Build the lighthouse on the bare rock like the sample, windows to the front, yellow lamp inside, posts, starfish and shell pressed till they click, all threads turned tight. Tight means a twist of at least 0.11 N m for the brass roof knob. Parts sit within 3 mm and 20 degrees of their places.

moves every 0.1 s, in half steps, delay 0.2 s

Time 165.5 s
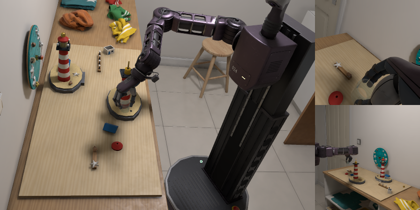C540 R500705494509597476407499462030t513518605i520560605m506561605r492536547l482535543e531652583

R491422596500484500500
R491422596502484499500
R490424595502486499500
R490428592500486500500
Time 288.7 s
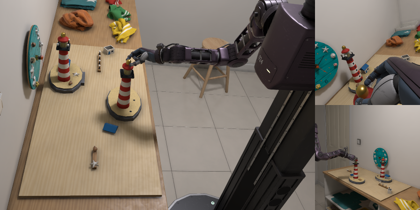C540 R500689536424553462455500590015t512520604i513559605m505536561r492534555l482532549e610665546

R497500502500462500500
R499498503500470500500
hold
hold
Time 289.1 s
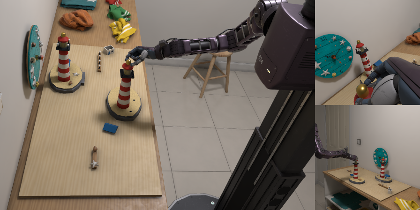C540 R500689536435552445435500576015t512520604i513559605m505536562r492534555l482532550e608655558

hold
R497500495
R496500493
hold
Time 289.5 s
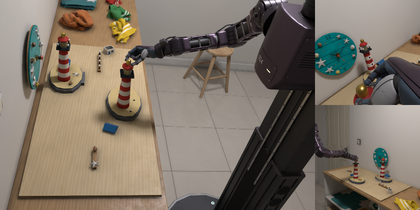C540 R500689536436553444434500575015t512520604i513559605m505536562r492534555l482532550e608654559

hold
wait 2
Rt500504500i500495500
hold
Rt500504500i500495500
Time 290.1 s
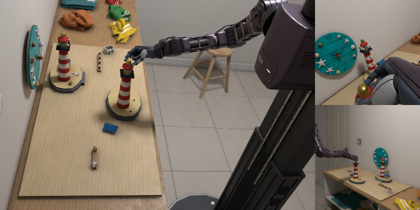C540 R500689536436553444434500575014t512520604i513558605m505536562r492534555l482532550e607655559

Rt500504500i500495500
Ri499500500
Rt500503500
Rt500505499i501491498r500500499
Rt501512496i503483495m500500498r500500497l501501498
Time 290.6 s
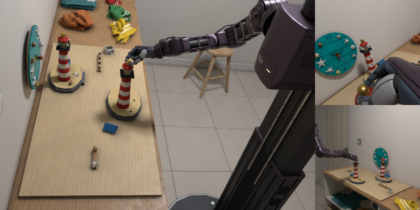C540 R500689536436552444434500575008t513525604i512555606m505536562r492534555l482532550e607655559

R499500498500502500500t502517494i504479492m500500497
R500498496500514500500e505518482
R503498493500526500500t502518493i503480492m500500497r500500498l500500498
R502498492500536500500r500500498
R502498492501538502500m500500497r500500498l500500498
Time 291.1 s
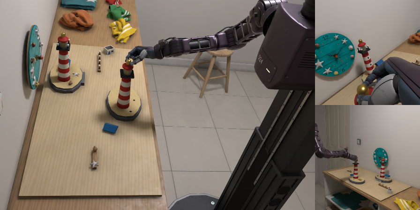C540 R500689536433553447438500579006t513526604i515552605m505536559r492534553l483533548e608656557

R502496492503538501500
R500496493501536502500t502517495m500500497r500500498l500501498
R500496496500524500500
R501496497501512502500t503512496i499482493l500500499e496508483
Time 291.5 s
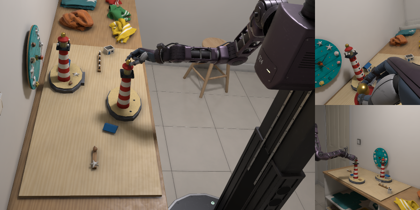C540 R500689535423553465459500591004t512528603i517553606m505536556r492534550l482533546e610666544

Rt501504499i499494499m500500501r500500501l500499500
Rt500499500i501501500l500500501
R499498498500500500500t500497500i501503500l500500501
R499498498t500496500i501505500
